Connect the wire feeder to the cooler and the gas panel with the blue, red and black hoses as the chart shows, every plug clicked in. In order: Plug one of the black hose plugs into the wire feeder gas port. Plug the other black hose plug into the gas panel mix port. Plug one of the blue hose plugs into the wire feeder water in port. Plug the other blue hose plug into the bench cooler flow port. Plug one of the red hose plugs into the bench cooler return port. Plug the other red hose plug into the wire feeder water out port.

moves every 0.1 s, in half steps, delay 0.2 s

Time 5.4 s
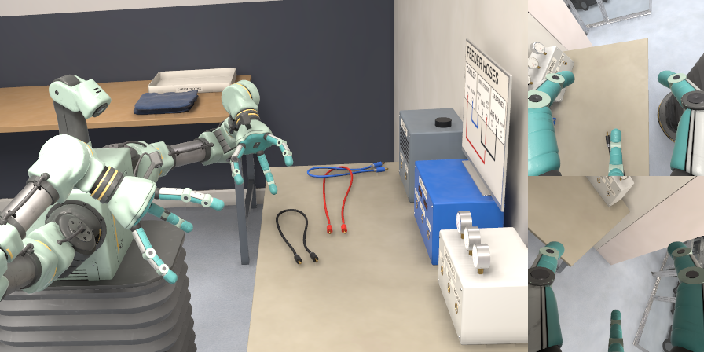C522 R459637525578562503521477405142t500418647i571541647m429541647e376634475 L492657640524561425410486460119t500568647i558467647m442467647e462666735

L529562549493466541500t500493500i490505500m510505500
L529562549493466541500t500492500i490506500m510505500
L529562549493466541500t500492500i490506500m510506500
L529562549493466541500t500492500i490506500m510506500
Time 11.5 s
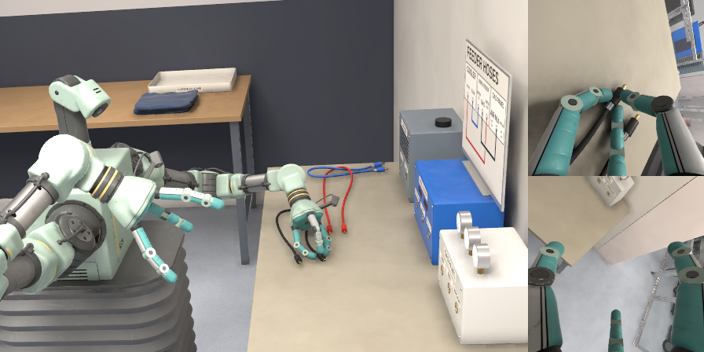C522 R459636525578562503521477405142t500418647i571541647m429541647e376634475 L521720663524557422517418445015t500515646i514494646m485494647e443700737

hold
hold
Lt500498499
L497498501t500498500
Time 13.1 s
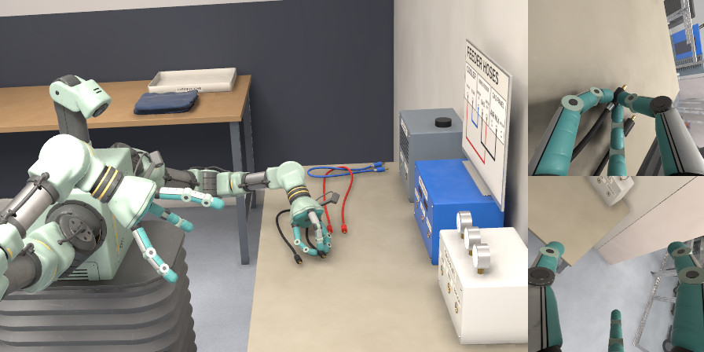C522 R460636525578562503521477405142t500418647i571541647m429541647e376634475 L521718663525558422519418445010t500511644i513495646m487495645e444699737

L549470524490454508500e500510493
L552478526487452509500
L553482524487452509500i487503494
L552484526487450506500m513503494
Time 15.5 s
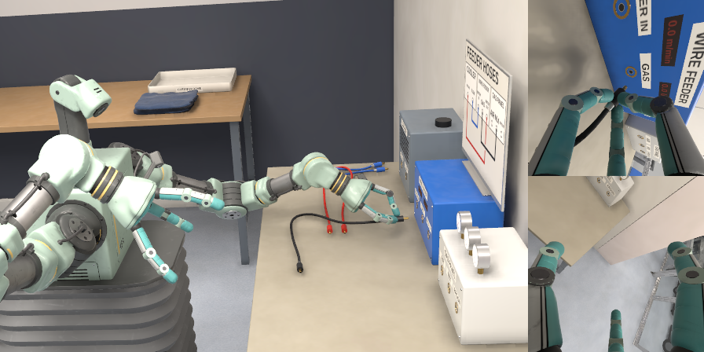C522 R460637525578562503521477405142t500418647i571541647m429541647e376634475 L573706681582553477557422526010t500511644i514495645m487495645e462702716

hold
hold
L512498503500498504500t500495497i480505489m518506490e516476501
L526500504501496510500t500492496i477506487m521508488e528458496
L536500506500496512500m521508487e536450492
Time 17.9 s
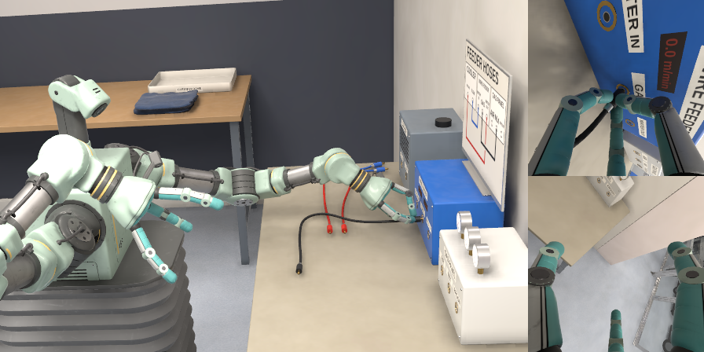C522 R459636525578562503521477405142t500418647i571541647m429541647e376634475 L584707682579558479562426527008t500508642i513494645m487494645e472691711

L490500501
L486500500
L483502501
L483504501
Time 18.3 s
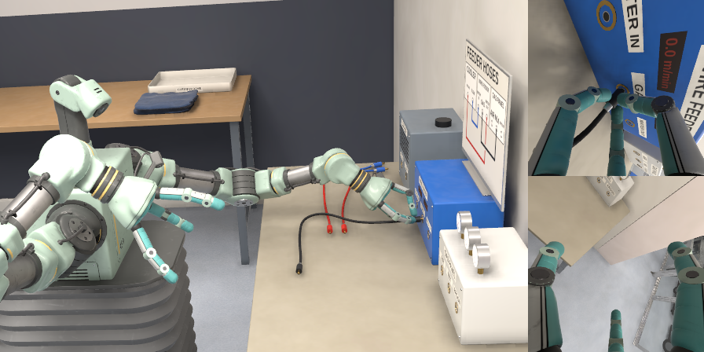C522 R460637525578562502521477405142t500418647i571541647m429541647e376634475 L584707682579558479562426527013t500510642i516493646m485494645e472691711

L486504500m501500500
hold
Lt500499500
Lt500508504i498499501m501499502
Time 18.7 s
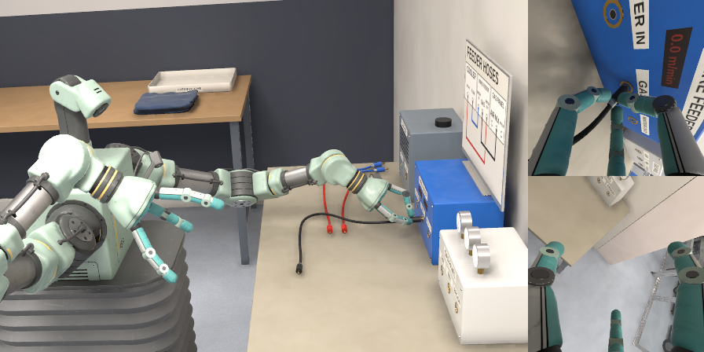C522 R459636525578562503521477405142t500418647i571541647m429541647e376634475 L582708682579558480561426527015t500512642i516493645m485493645e470693713

Li497500501m502500502
Li497500501
Li496502500m504502500
Li496502500m505503499
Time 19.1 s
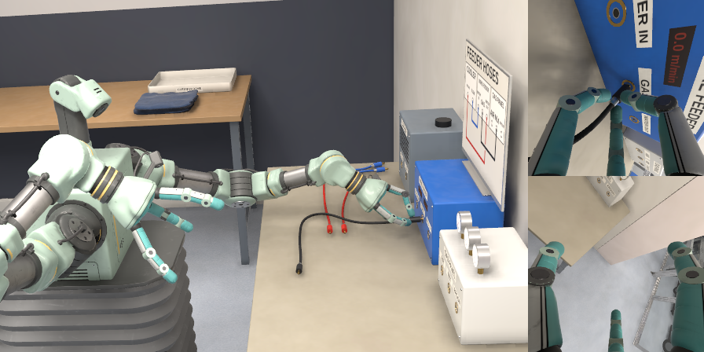C522 R459637525578562503521477405142t500418647i571541647m429541647e376634475 L581708682579558479561426527018t500518645i515492646m486492647e470693713

Li496502500m505503500
Li499500500m503501500
Lt500492497i490505494m510505494
Lt500485493i481511487m519511486
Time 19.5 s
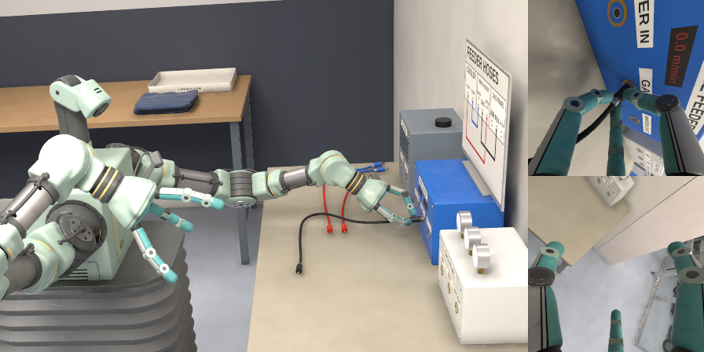C522 R460637525578562503521477405142t500418647i571541647m429541647e376634475 L581709682579558479562426527014t500520646i512494647m489494647e470693713

Lt500480489i474515480m525514479
Lt500480490i474514481m525514481
L502498501t500481490
L507498500
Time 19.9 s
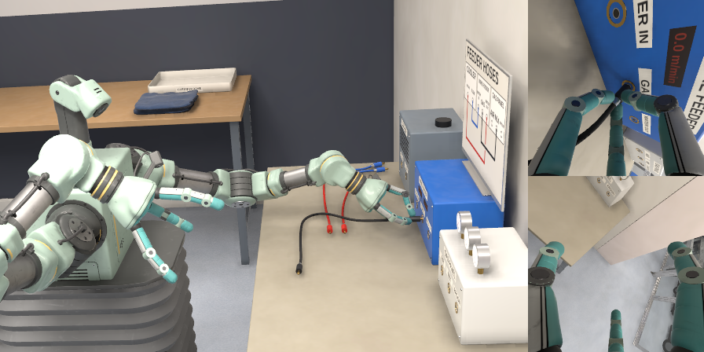C522 R460637525578562503521477405142t500418647i571541647m429541647e376634475 L581708682579558479561426527009t500517645i510495646m491496646e470693713

L513498501
L519498500
L522498499
L524500499
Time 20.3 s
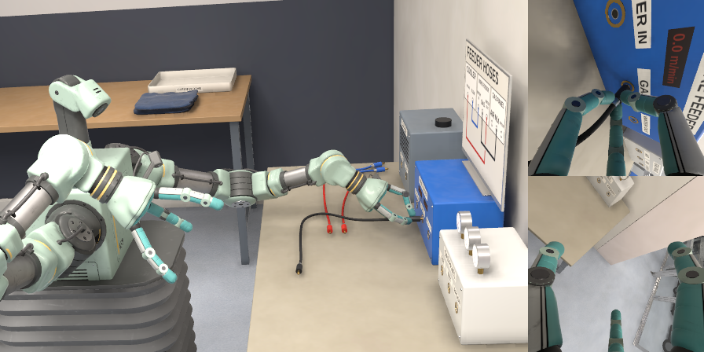C522 R459636525578562503521477405142t500418647i571541647m429541647e376634475 L582708682579558479561426527008t500515645i510495645m492495645e470693713

L526498500
L528498501
L525498502
hold
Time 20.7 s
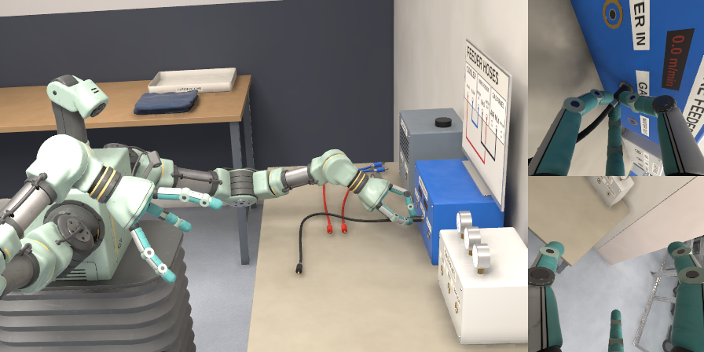C522 R459636525578562503521477405142t500418647i571541647m429541647e376634475 L583708682579558479562426527008t500513644i511493646m492493646e471692711

hold
L518500502
hold
hold
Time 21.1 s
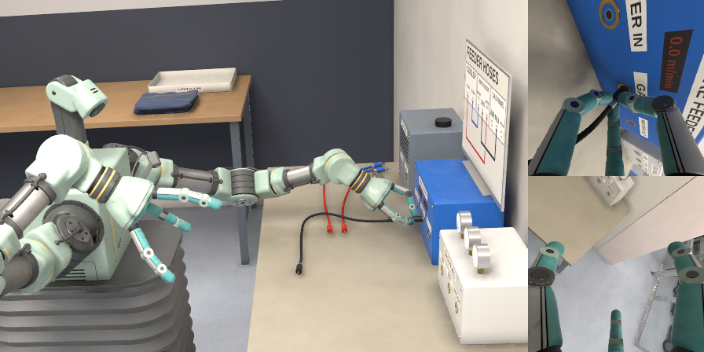C522 R459636525578562503521477405142t500418647i571541647m429541647e376634475 L584708682578559479562427527008t500512643i510492646m492491646e472691710

L508500503
L496500502
L493500503
L492500502t500486493m523517482
Lt500491496i482511488m516512488
L496498502t500501500i496503496m501503497
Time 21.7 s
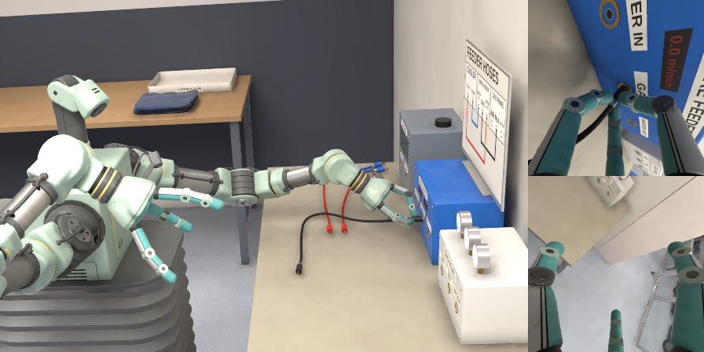C522 R459637525578562503521477405142t500418647i571541647m429541647e376634475 L584708681579558479562426527008t500513644i510493646m492492646e472691711

Lt500507502i507496500m490496500
L498494503t500508502i509495501m489495501
L490480508t500508502i509494501m489495501
L481462512t500504501i505497501m495497501
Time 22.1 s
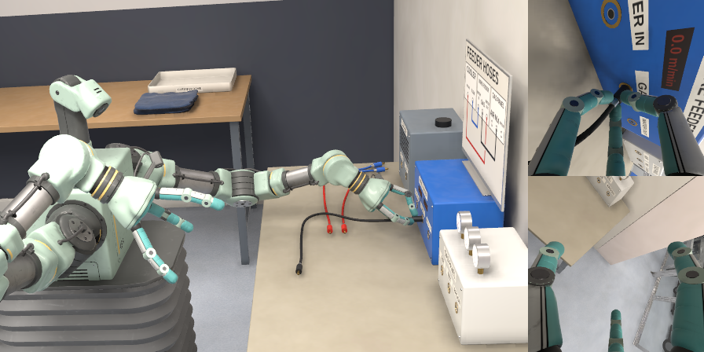C522 R460637525578562503521477405142t500418647i571541647m429541647e376634475 L583708682579558479561426527012t500516645i512493645m489493645e471692712

L456446510t500501500i501499500
L435440506t500499500m501500500
L425446500
L431458497
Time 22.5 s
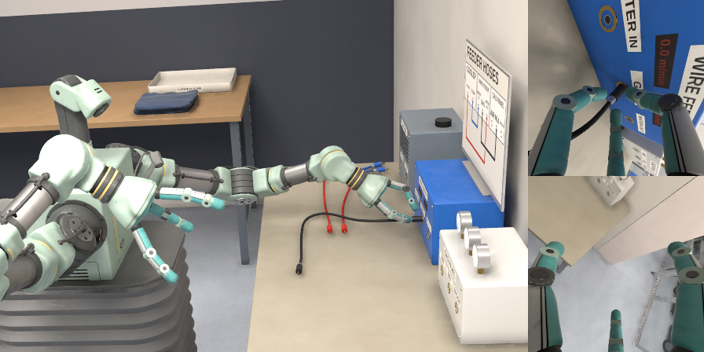C522 R460637525578562503521477405142t500418647i571541647m429541647e376634475 L581705683579558480561426527030t500523647i520489646m480488646e470691714

L453472496
hold
hold
hold
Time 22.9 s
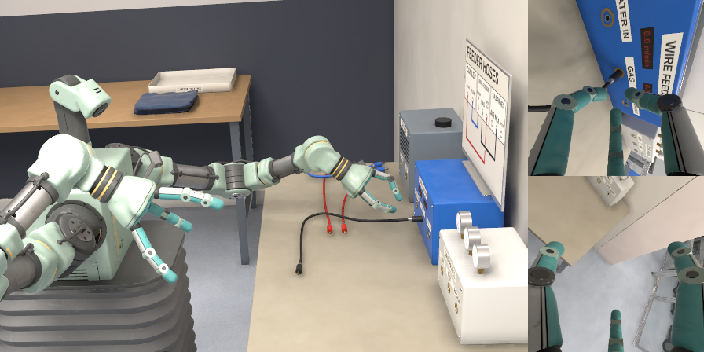C522 R459636525578562503521477405142t500418647i571541647m429541647e376634475 L571698683579558480561426527028t500522647i519489646m481489646e465690722

hold
hold
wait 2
B500497500
B501488500
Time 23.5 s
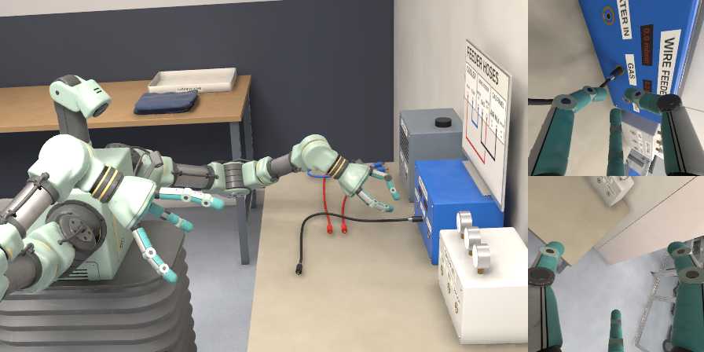C522 R459636525578562503521477405142t500418647i571541647m429541647e376634475 L570697682579558479561426527028t500522647i519489646m481489646e465690723

B501475501
B502462502
B502451502
B503442502
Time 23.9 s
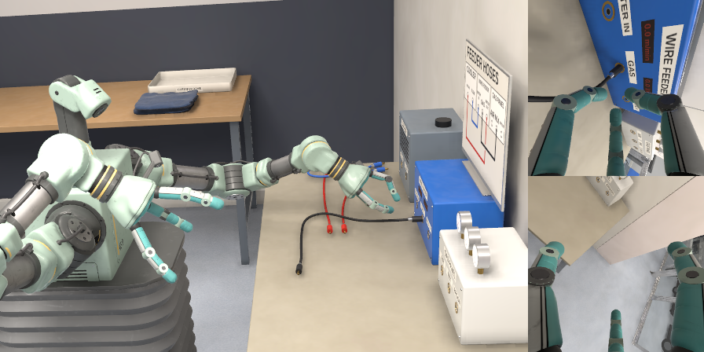C522 R460636523578562502521477405142t500418647i571541647m429541647e376634471 L570697680579558479561426528028t500522647i519489646m481489646e465690718

B503436502
B503434503
B503435503
B503439503
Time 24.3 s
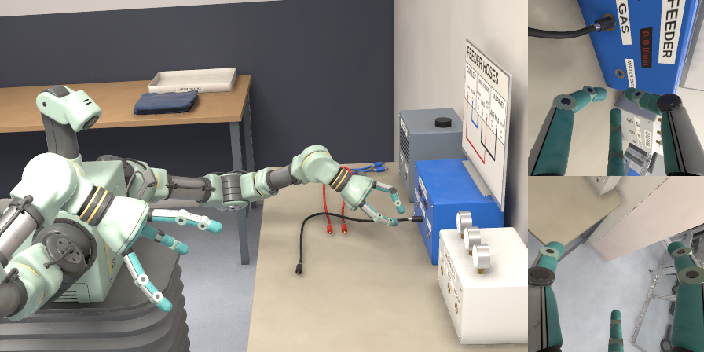C522 R460636499578562503522477405142t500418647i571541647m429541647e376634449 L569697657579558480561426527028t500522647i519489646m481489646e464690697

B503445502
B502454502
B502466501
B501479501
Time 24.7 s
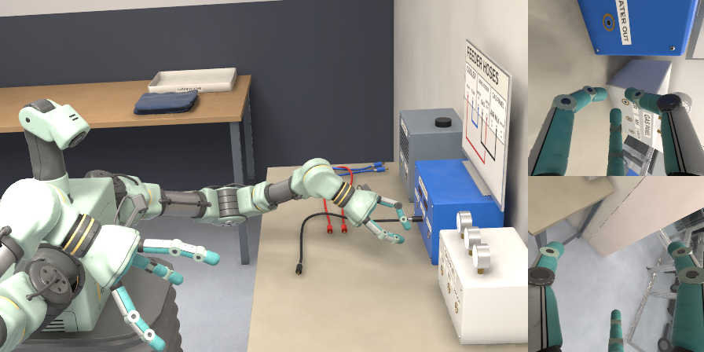C522 R460637475578562504523478405142t500418647i571541647m429541647e377634425 L569697634579558481561426528028t500522647i519489646m481489646e463690673

hold
hold
L497498505
hold
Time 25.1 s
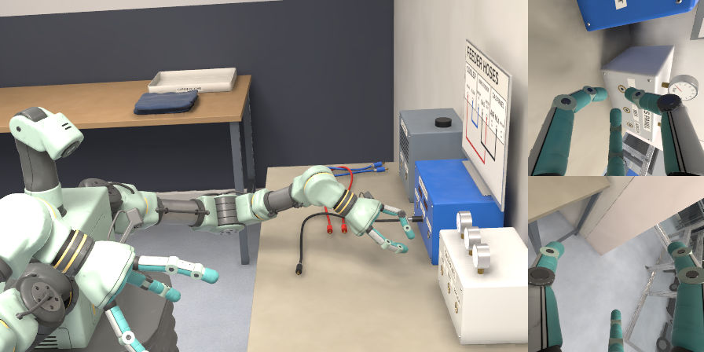C522 R461637465578562504523478405142t500418647i571541647m429541647e377633415 L569697624579558481561426528028t500522647i519489646m481489646e462690664

hold
hold
hold
hold
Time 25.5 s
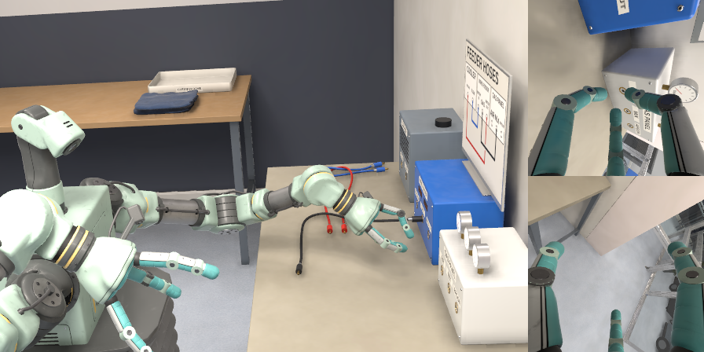C522 R461636467578562504523477405142t500418647i571541647m429541647e378634415 L568697626579558481561426528028t500522647i519489646m481489646e463690664

hold
L489496510501508498500
L479496515504518498500
L464494524507530497500
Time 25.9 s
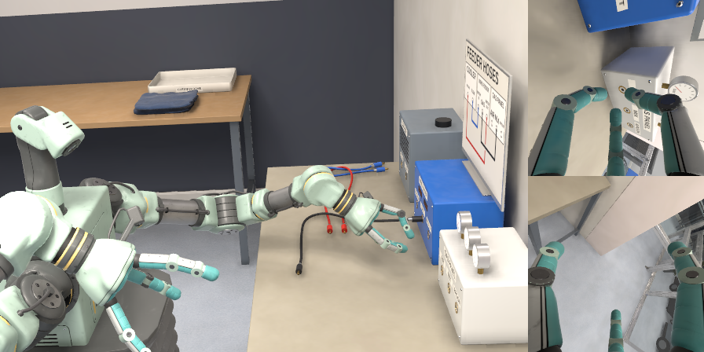C522 R461636466578562504523477405142t500418647i571541647m429541647e378634415 L568697625579558481561426528028t500522647i519489646m481489646e463690664

L453492534508540498500
L445490539509548496500
L443490542509552496500
L440490543509554496500
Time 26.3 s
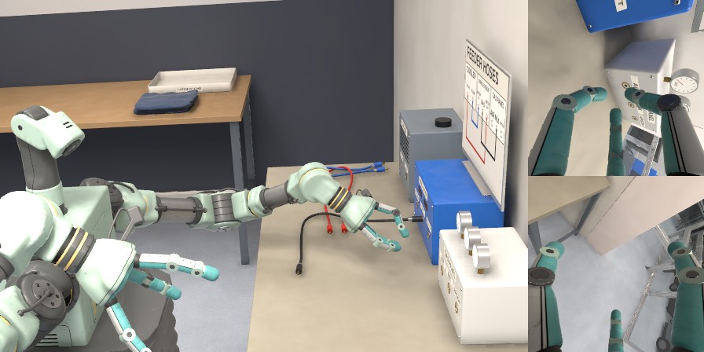C522 R461637466578562504523477405142t500418647i571541647m429541647e378634415 L565697627578558475563425521028t500522647i519489646m481489646e459689669

L440488543509554496500
L440488543511554497500
L440490543512554496500
L441490541512554496500
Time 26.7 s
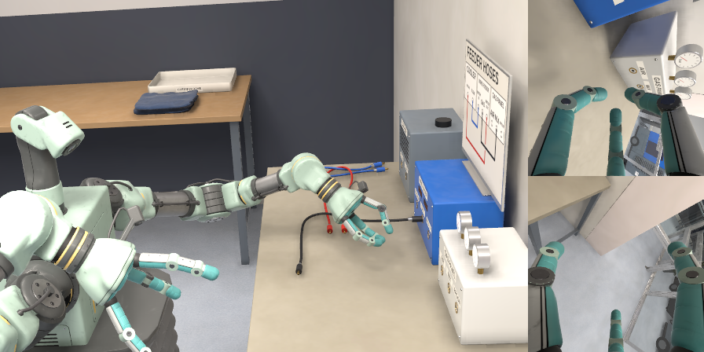C522 R461636466578562504523477405142t500418647i571541647m429541647e378634415 L557696633570559459564423500028t500522647i519489646m481489646e452686677

L441490541510554495500
L441490541509554496500
L441490541509554496500
L441490541509554496500
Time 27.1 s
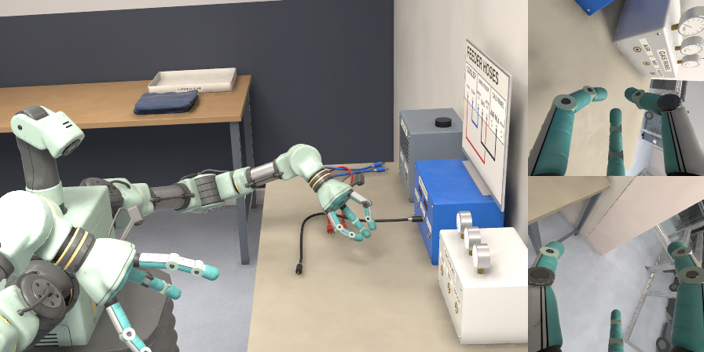C522 R461636466578562504523477405142t500418647i571541647m429541647e378634415 L548695639557561445560423478028t500522647i519489646m481489646e448681682

L440492540512556496500
L440496540510556495500
L440500540510554495500
L441506538509554494500
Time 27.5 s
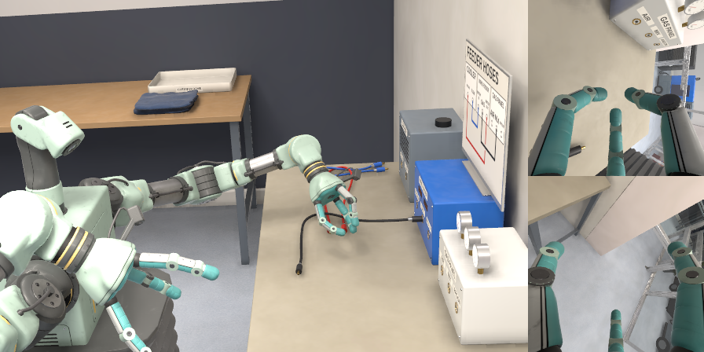C522 R461636466578562504523477405142t500418647i571541647m429541647e378634415 L538694645539563433548424457028t500522647i519489646m481489646e447676684

L442510539509554494500
L442516539508554491500
L442520539508554491500
L441524538508554491500
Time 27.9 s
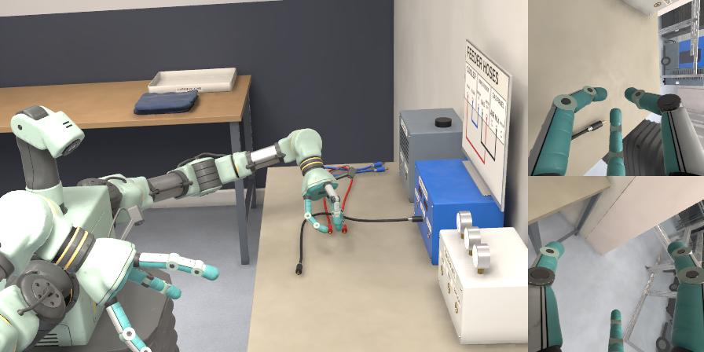C522 R461636466578562504523477405142t500418647i571541647m429541647e378634415 L529695651522566428532425441028t500522647i519489646m481489646e448671685

L441526538506554490500
L442528537506554490500
L445530534505550492500
L454524528504542493500
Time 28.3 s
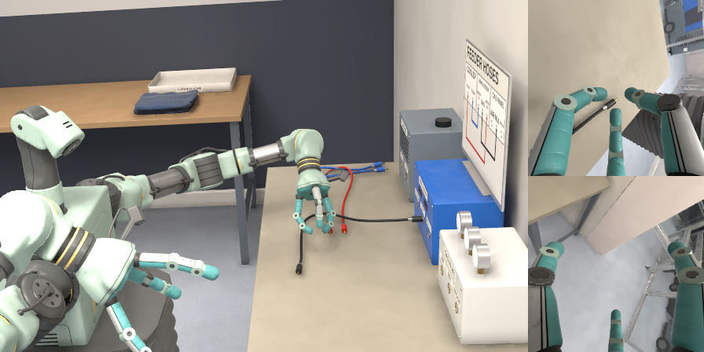C522 R461636466578562504523477405142t500418647i571541647m429541647e378634415 L521698656506568427514427433028t500522647i519489646m481489646e449667685

L463518522503534495500
L475510513
hold
hold
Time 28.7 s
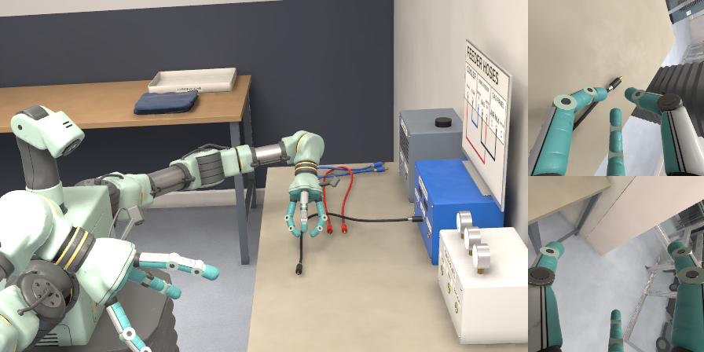C522 R461636466578562504523477405142t500418647i571541647m429541647e378634415 L513703661491570429493428431028t500522647i519489646m481489646e450665684

hold
hold
hold
hold
hold
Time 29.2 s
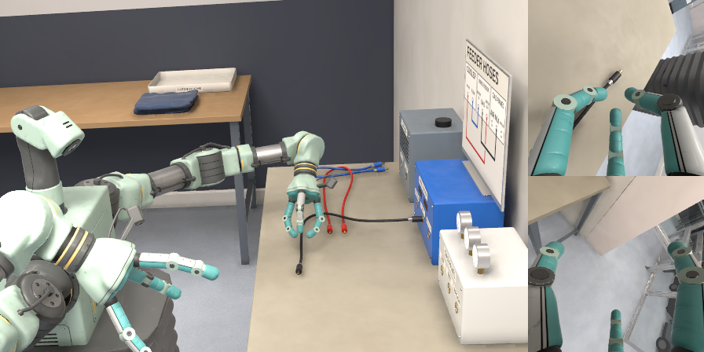C522 R461636466578562504523477405142t500418647i571541647m429541647e378634415 L511704663487570430488429431028t500522647i519489646m481489646e450664684

L497498498
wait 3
L493512484496498500500
L491528469488498500500
L487546449482496503500
L485554441476494504500
L485556441476492504500
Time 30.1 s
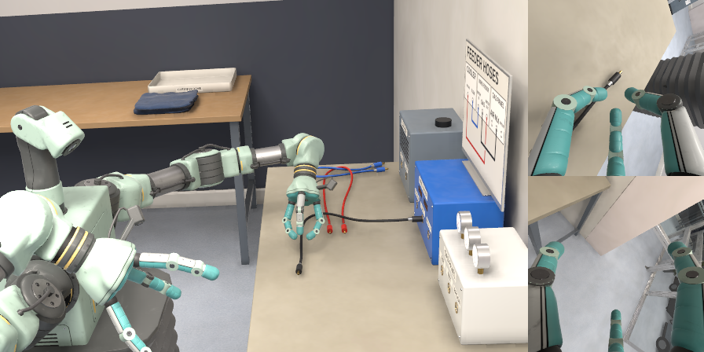C522 R461636466578562504523477405142t500418647i571541647m429541647e378634415 L510705662487570430488428431028t500522647i519489646m481489646e449666685

L486554447480494502500
L491546459486494500500
L493538470
L494532480
